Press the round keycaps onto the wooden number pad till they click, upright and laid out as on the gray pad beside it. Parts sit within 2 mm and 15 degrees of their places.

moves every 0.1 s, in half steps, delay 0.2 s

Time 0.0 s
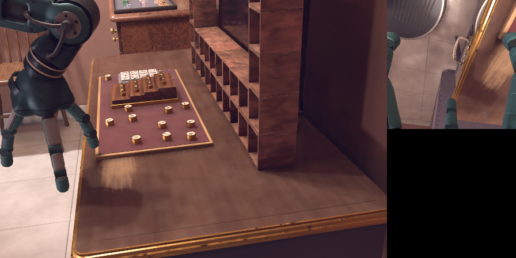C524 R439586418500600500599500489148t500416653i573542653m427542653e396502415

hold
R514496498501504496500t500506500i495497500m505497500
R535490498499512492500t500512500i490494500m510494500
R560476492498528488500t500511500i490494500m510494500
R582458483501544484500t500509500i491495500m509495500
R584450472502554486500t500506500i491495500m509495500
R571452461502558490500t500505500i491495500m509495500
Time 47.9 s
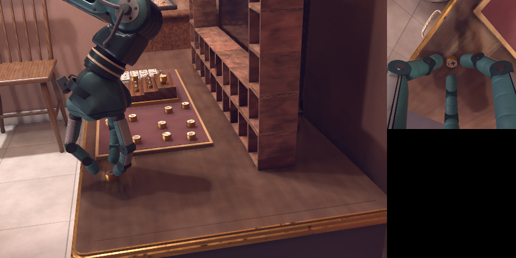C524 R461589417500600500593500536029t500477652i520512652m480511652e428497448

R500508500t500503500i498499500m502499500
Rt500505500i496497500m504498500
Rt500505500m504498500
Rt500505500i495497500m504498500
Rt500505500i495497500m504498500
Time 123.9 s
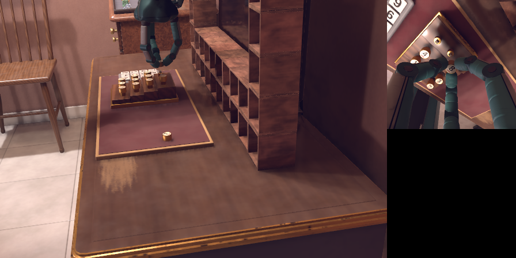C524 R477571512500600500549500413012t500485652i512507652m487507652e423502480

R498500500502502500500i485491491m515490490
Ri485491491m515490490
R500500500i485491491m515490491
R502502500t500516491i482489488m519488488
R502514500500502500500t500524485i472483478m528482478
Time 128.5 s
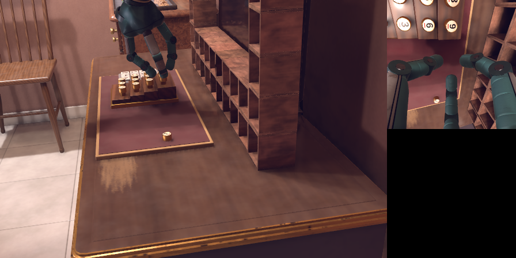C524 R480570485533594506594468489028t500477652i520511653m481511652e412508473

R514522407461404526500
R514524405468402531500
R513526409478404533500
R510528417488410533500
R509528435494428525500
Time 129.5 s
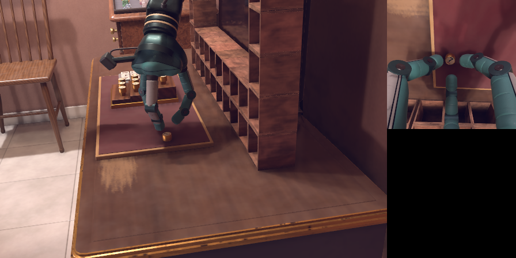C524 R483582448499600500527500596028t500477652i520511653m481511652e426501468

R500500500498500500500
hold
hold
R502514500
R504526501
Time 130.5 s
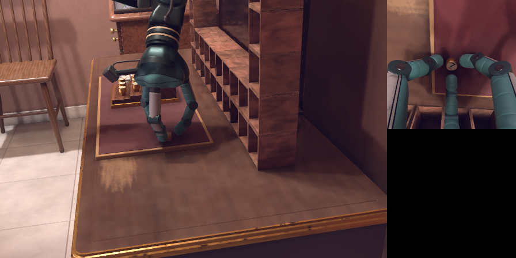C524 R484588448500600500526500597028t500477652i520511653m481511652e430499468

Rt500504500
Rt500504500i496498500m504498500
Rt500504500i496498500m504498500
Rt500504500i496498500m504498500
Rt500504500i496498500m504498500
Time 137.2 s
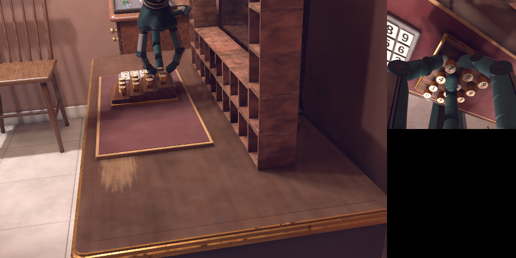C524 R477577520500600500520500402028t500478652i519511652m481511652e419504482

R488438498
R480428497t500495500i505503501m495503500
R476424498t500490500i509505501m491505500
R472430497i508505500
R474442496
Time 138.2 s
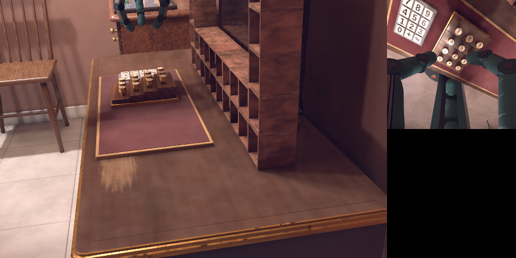C524 R468549518501600500520500402049t500467653i529517652m472516653e411507479

hold
hold
hold
hold
hold
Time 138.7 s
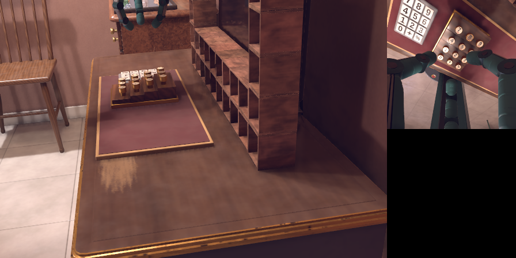C524 R468549518500600500520500402049t500467653i529517652m472516653e411507479

hold
hold
hold
hold
hold
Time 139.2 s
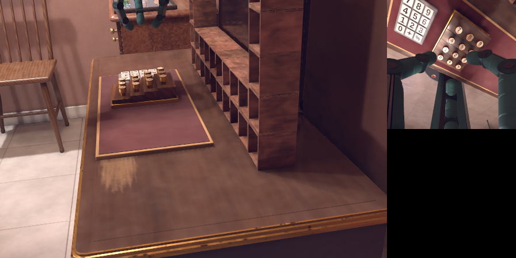C524 R468549518500600500520500402049t500467653i529517652m472516653e411507479

done
